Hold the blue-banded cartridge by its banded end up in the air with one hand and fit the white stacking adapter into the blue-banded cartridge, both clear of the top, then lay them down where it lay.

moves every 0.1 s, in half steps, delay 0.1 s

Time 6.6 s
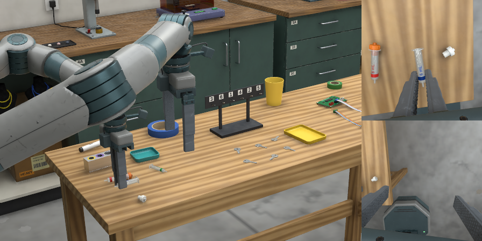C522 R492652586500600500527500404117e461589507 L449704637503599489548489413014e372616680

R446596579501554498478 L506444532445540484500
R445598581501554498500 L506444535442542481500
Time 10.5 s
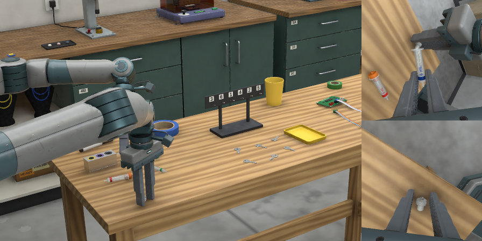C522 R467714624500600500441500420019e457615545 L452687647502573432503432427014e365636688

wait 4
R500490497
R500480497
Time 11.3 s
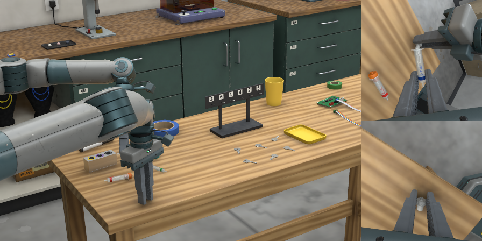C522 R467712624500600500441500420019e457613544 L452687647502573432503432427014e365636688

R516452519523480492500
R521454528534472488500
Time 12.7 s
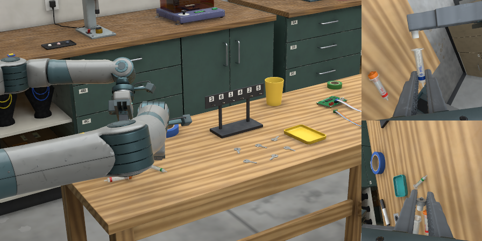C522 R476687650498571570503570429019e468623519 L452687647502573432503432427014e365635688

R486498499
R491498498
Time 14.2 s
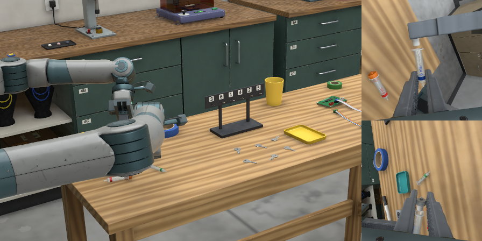C522 R473687650497571571503571430019e467622519 L452687647502573432503432427014e365635688

R492498497
R490498497
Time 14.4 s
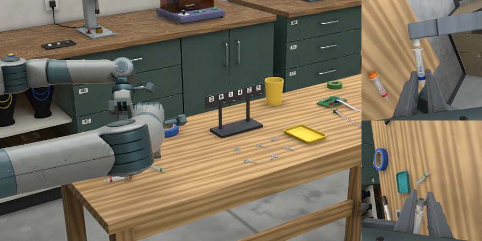C522 R473687650497570571503571430019e468622519 L452687647502573432503432427014e365635688

R488496496
R487496498
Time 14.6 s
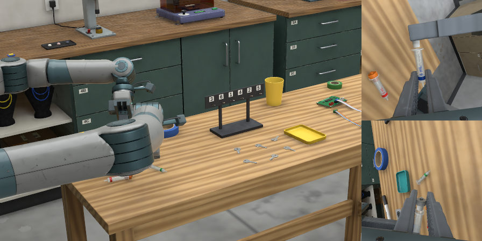C522 R472687650497570571503571430019e467622519 L452687647502573432503432427014e365635688

R488498496
R490498497
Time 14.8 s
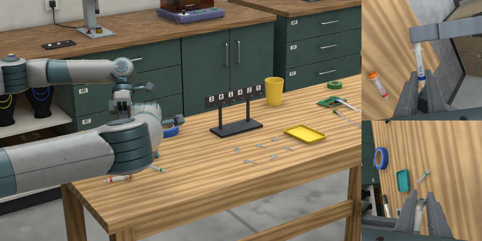C522 R471687650497570571503571430019e467622519 L452687647502573432503432427014e365635688

hold
hold
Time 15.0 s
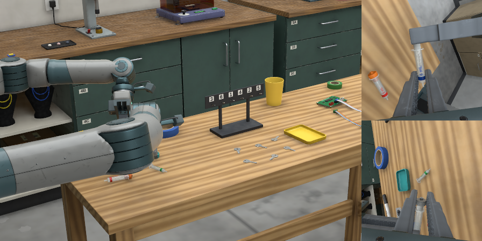C522 R471687650498571571503571430019e467621519 L452687647502573432503432427014e365635688

hold
R494498498
R490498497
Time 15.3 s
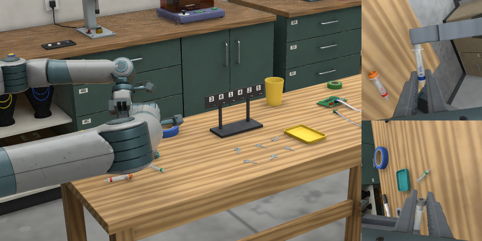C522 R471687650498571571503571430019e467621519 L452687647502573432503432427014e365635688

R484498498
R480498497e498494506
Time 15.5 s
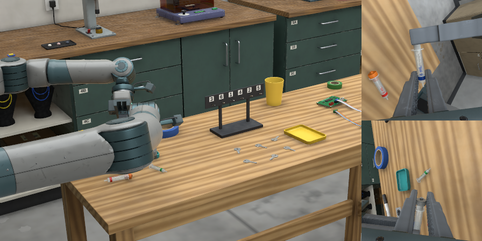C522 R470687650498571571503571430019e467621519 L451687647502573432503432427014e365635688

R477498498
R474498498 L501498498501500498500
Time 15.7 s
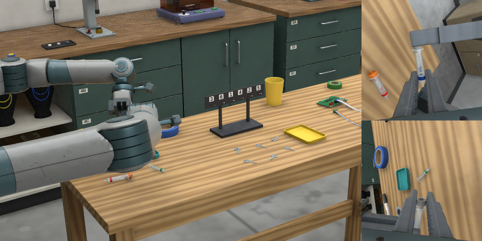C522 R469687650498570571503571430019e467619519 L451687647501573432503432427014e365635688

R474498498499498502500
R476498499
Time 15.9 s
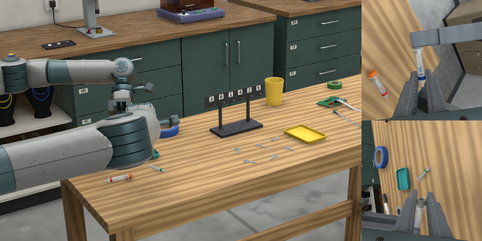C522 R469687650499571571503571429019e467618519 L451687647501573432502432427014e365635688

hold
hold
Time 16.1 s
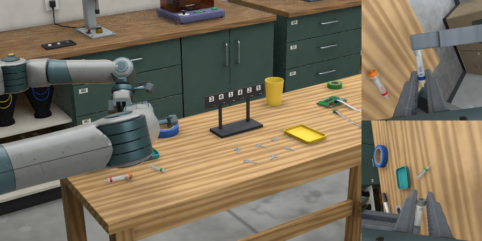C522 R468687650499571571503571429019e467618519 L451687647501573432502432427014e365635688

R487498500
R491496498
R497496500
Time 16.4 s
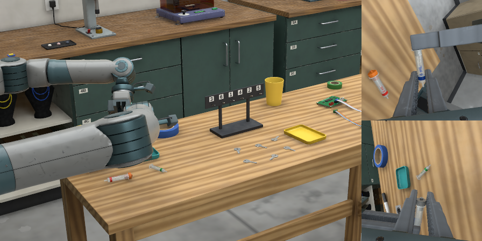C522 R468687650499571570503570429019e467618519 L451687647501573432502432427014e365635688

R503498500
R506498499
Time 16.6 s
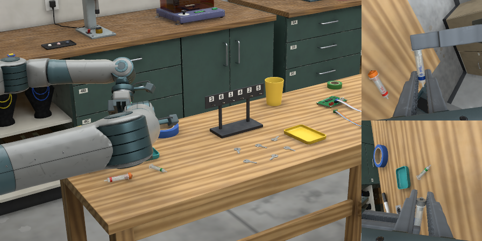C522 R468687650498571570503570429019e467619519 L451687647502573432502432427014e365635688

R508498499
hold
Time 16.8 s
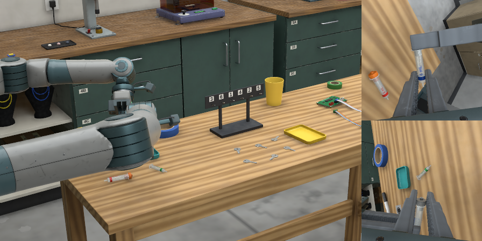C522 R469687650497571570503570429019e467619519 L452687647502573432502432427014e365635688

hold
hold
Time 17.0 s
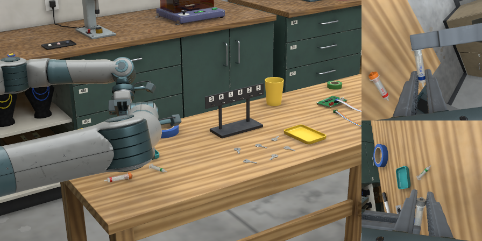C522 R469687650497571570503571429019e467620519 L452687647502573432502432427014e365635688

R500498497501502498525
R498496496
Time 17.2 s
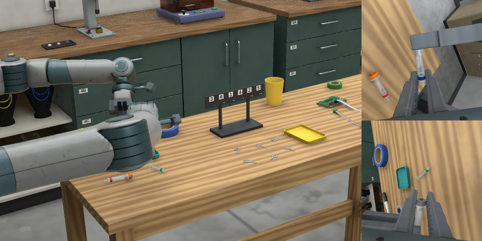C522 R469687650497571571503571429032e467620519 L452687647502573432502432427014e365635688

R494492491
R495484484500500500500
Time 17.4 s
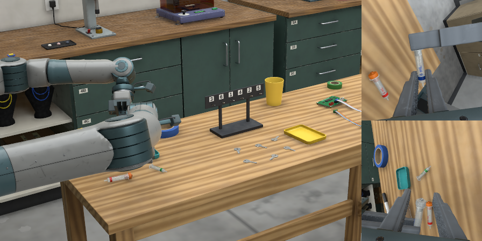C522 R469687650497571571503571429044e467619519 L452687647502573432502432427014e365635688

R498470469
R503456452496498499500 L498498496
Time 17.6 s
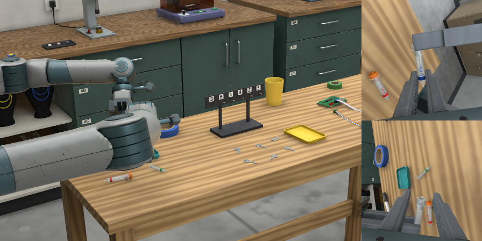C522 R469685648497571571503571429044e467618517 L452687647502573432502432427014e365635688

R510442433491496498500 L498504493506496502500
R515432416485492496500 L497510488513490502500
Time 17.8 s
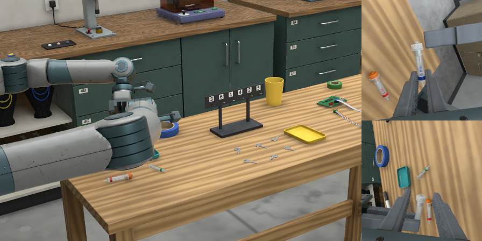C522 R469682645497572570504570429044e468617515 L452687647502573432502432427014e365635688

R525426404481488496500 L496524482525482506500e491474508
R527424398478484493500 L495534476536474509500
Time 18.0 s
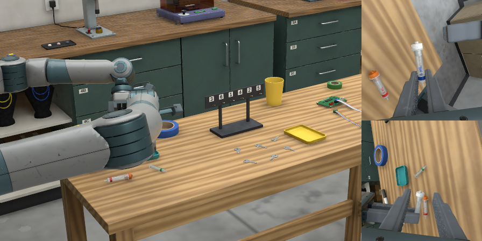C522 R472675636497575566507566425044e468612507 L452689646504578437507437423014e363634689

R528428399475484494500e493456455 L494546471546466512500
R527434408476486495500e491454466 L492552467552460514500
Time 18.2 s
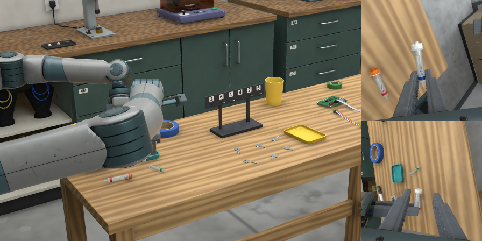C522 R474671629496579562511562422044e468610504 L451692644505583445514444418014e363632689

R519450427481490496500e492466477 L491556466556458515500
R514466448485492496500 L490556467558458516500
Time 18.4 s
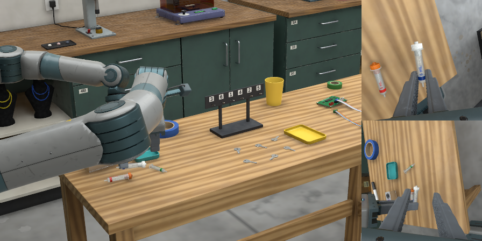C522 R476665622495582556515556419044e467606500 L451697641507591459526458413014e363627689

R509480472 L488552469556458515500
L489550472550462513500
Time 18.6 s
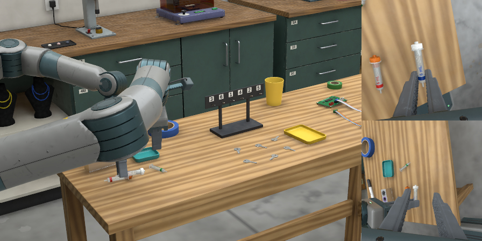C522 R477662617494585553517553417044e466603498 L450703638506598480541479411014e369619684

L490546477543468510500
L492542484530476507500
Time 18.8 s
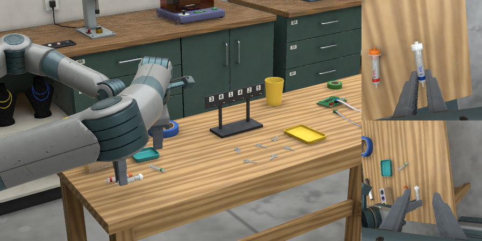C522 R478662617494585552518552417044e466603498 L449706636505599490549489413014e371617681

L494534491519486504500
L495530496
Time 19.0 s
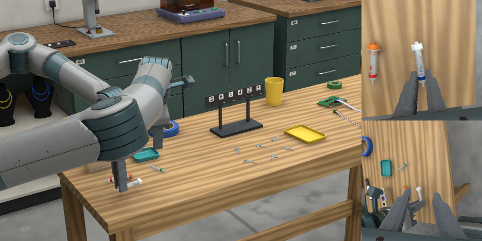C522 R478662617494585552518552417044e466603498 L449710635503600500555499417014e377615676

L496522499e513510490
L497514500
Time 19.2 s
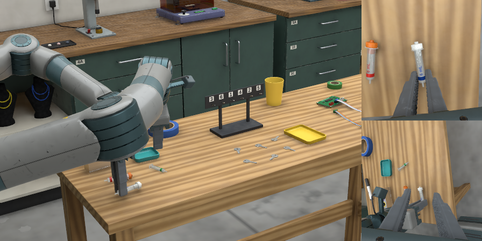C522 R478662617494585552518552417044e466603498 L449713635502600502556501417014e378616675

L497506500
hold
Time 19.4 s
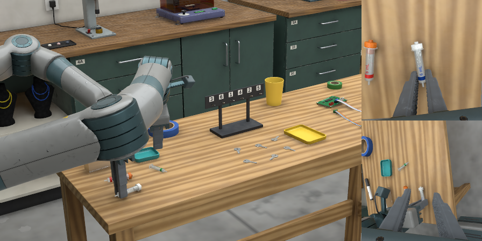C522 R478662617494585552518552416044e466603498 L449713635502600502556501417014e379616675

hold
L498500499500500500516
hold
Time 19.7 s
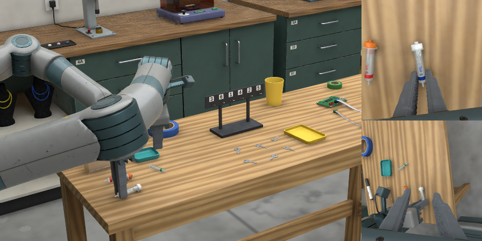C522 R478662617494585552518552417044e466603498 L449714635502600502556501417014e379616675

hold
hold
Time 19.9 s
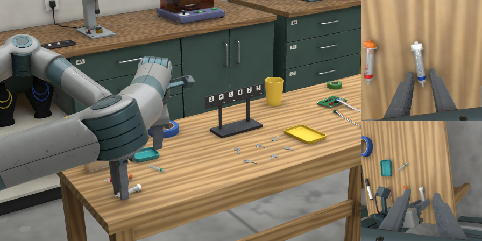C522 R478662617494585552518552416044e466603498 L449714635502600502556501417030e379616675

L497496500
L497492500
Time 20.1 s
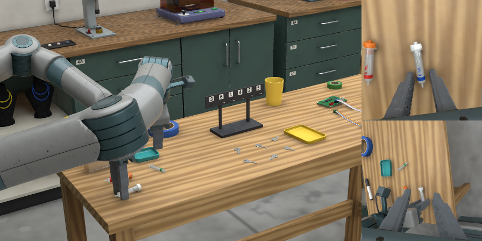C522 R478662617494585552518552416044e466603498 L449714635502600502556501417030e379616675

L497484500500500500516
L498466499
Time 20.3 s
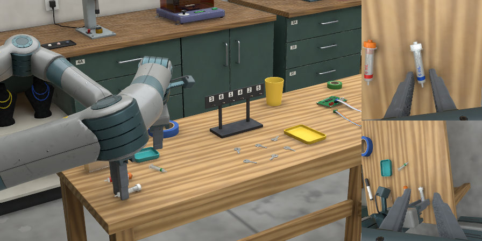C522 R478662617494585552518552417044e466603498 L449713635502600502556501417032e379616675

L498448499500500500514
L497424498
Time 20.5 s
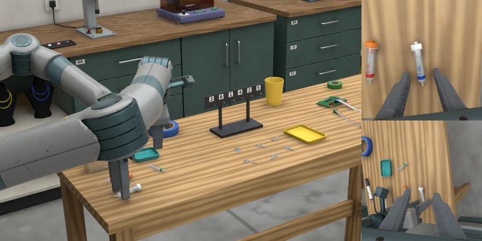C522 R478662617494585552518552416044e466603498 L449712635502600502556501417046e378615675

L496408499e490454497
L497400500e488450496
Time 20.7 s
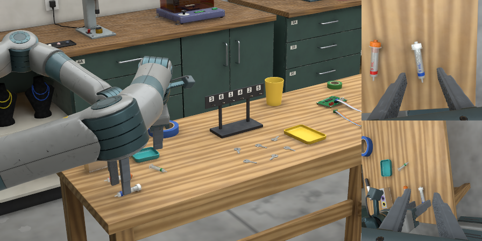C522 R478662617494585552518552417044e466603498 L449704635502600502556501417060e377610675

L497406500e488454496
L497426500e492464494
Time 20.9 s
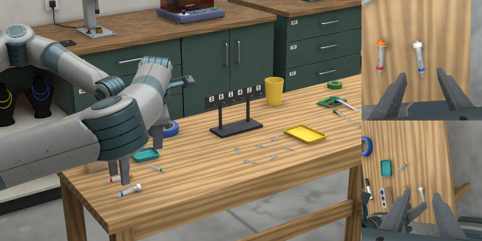C522 R478662617494585552518552417044e466603498 L449696635502600502556500417060e375606675

L497448500e496476495
L498470499e497488498
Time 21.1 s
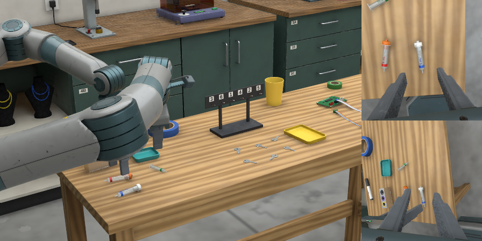C522 R478662617494585552518552417044e466603498 L449690635502600502556500417060e375603674

L498484499
hold
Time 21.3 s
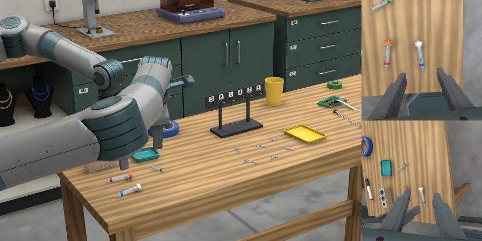C522 R478662617494585552518552417044e466603498 L449688635502600502556501417060e374602674

hold
hold
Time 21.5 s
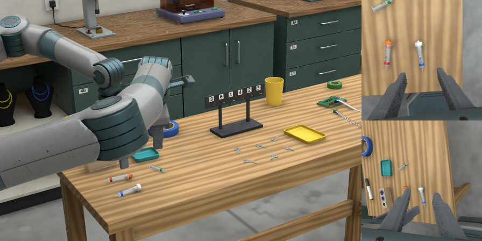C522 R478662617494585552518552417044e466603498 L449687635502600502556501417060e375602674

hold
hold
L496500502
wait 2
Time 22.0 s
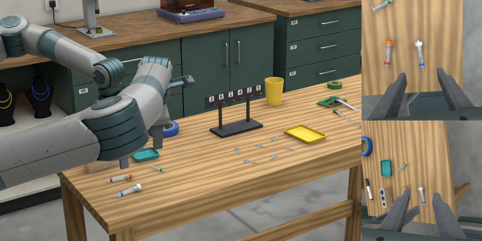C522 R478662617494585552518552417044e466603498 L449688635502600502556501417060e374602674

hold
L497498500
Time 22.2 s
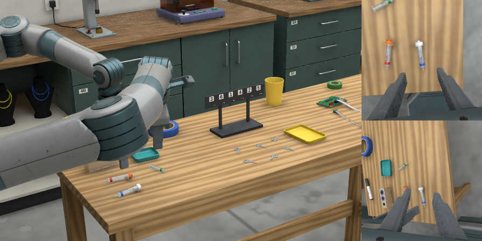C522 R478662617494585552518552417044e466603498 L449688635502600502556501417060e374602674

hold
hold
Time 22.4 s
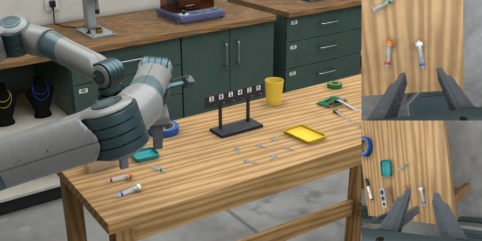C522 R478662617494585552518552417044e466603498 L449688635502600502556501417060e374602675

hold
hold
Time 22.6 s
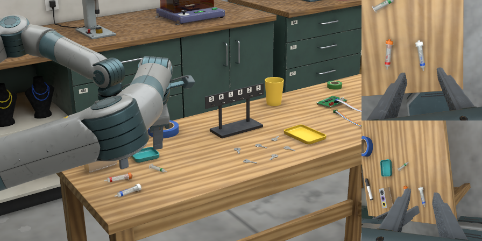C522 R478662617494585552518552417044e466603498 L449688635502600502556501417060e374602675

hold
hold
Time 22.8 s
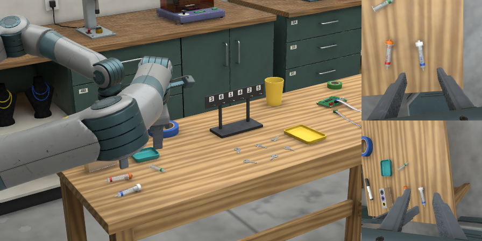C522 R478662617494585552518552417044e466603498 L449688635502600502556501417060e374602675

done
